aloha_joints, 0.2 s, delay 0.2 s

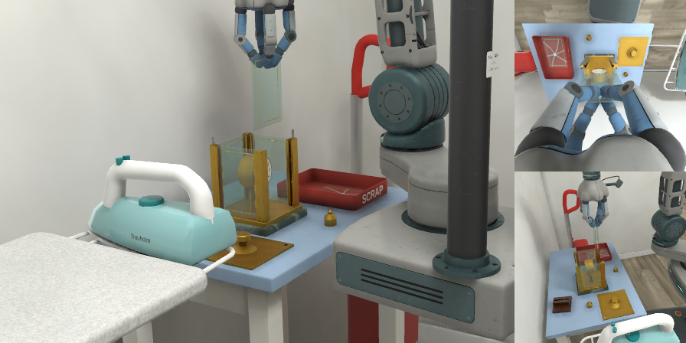R joints 34 -38 -2 90 -2 92 -47, 508 -68 334, 0 0 -100, 60 80 0, 5, tips 0 -10 157, 12 0 157, 0 13 157, -15 0 156. Torso joints 554. Base. Camera -613 1124 560, 67 -69 -26, -72 -69 -4
[0.593, -0.669, -0.039, 1.578, -0.030, 1.599, -0.824, 0.03, 0.000, -0.010, 0.157, 0.012, 0.000, 0.157, 0.000, 0.013, 0.157, -0.015, 0.000, 0.156, 0.554, 0.000, 0.000, 0.000]

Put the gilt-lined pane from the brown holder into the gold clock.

[0.627, -0.710, -0.082, 1.719, 0.014, 1.507, -0.856, 0.00, 0.000, 0.001, 0.151, -0.004, -0.001, 0.147, 0.001, -0.003, 0.148, -0.001, -0.001, 0.148, 0.555, 0.000, 0.000, 0.000]
